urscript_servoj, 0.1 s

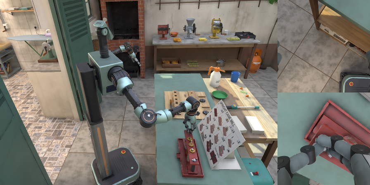R joints 8 59 89 59 -97 83, 440 -540 142, 0 1 -100, 11 -99 0, 0, tips 0 -8 142, 12 -1 143, -12 15 148. L joints 14 62 102 -119 83 -79, 542 489 253, 44 0 -90, 0 -100 0, 126, tips 0 75 145, 12 -74 147, -12 -74 147. Torso joints 823. Base. Camera -297 -1291 1100, 36 76 -53, 89 -45 -4
servoj([0.1324, 1.0318, 1.5563, 1.0362, -1.6901, 1.4438]) # right
rq_move(255) # right
set_thumb([0.000, -0.008, 0.142]) # right
set_index([0.012, -0.001, 0.143]) # right
set_middle([-0.012, 0.015, 0.148]) # right
servoj([0.2366, 1.0863, 1.7824, -2.0850, 1.4521, -1.3819]) # left
rq_move(0) # left
set_thumb([0.000, 0.075, 0.145]) # left
set_index([0.012, -0.074, 0.147]) # left
set_middle([-0.012, -0.074, 0.147]) # left
set_torso([0.823])
set_base([0.000, 0.000, 0.0000])

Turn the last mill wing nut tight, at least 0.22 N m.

servoj([0.1281, 1.0359, 1.5625, 1.0395, -1.6893, 1.4306]) # right
set_thumb([0.000, 0.011, 0.132]) # right
set_index([0.012, -0.011, 0.137]) # right
set_middle([-0.012, -0.013, 0.134]) # right
servoj([0.2341, 1.0905, 1.7839, -2.0817, 1.4495, -1.3801]) # left
set_base([0.000, 0.000, 0.0004])
